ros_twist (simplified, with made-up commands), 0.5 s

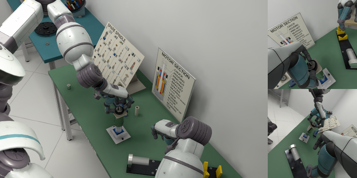R 639 -286 218, 0 1 -100, 4 100 1, 41, tips 22 15 146, 22 100 148, 9 54 93. L 591 -18 188, -1 -13 -99, -98 18 -2, 23, tips 24 -28 133, 25 -89 135, 9 -54 80. Base. Camera 162 -707 1143, 42 57 -70, 84 -54 7

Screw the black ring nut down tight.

right_twist: {linear: {x: 0.000, y: 0.000, z: 0.000}, angular: {x: 0.00, y: 0.00, z: 0.00}}
right_gripper: {position: 0.041}
right_thumb: {thumb_x: 0.000, thumb_y: 0.000, thumb_z: 0.000}
right_index: {index_x: 0.000, index_y: 0.000, index_z: 0.000}
right_middle: {middle_x: 0.000, middle_y: 0.000, middle_z: 0.000}
left_twist: {linear: {x: -0.001, y: -0.002, z: 0.001}, angular: {x: -0.02, y: 0.00, z: -1.29}}
left_gripper: {position: 0.008}
left_thumb: {thumb_x: 0.000, thumb_y: 0.000, thumb_z: 0.000}
left_index: {index_x: 0.000, index_y: 0.000, index_z: 0.000}
left_middle: {middle_x: 0.000, middle_y: 0.000, middle_z: 0.000}
cmd_vel: {linear: {x: 0.000, y: 0.000}, angular: {z: 0.000}}
